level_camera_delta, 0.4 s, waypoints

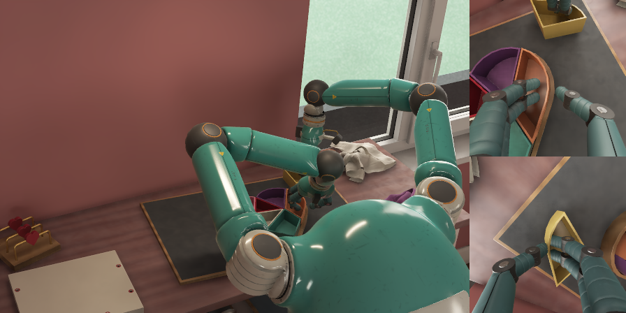R 259 1166 1839, -2 99 -14, -35 -14 -93, 0, tips 0 -7 144, 12 8 146, -12 8 146. L 238 1153 1667, -11 84 53, 99 13 1, 22, tips 0 20 145, 12 -19 146, -12 -19 146. Base. Camera 1211, 2 52 85, 100 -5 0

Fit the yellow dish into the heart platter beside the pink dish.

R497453496500486500500t500523486i500483491m500483491 L494454499500500500501t500500500i500499500m500500500 B500500500
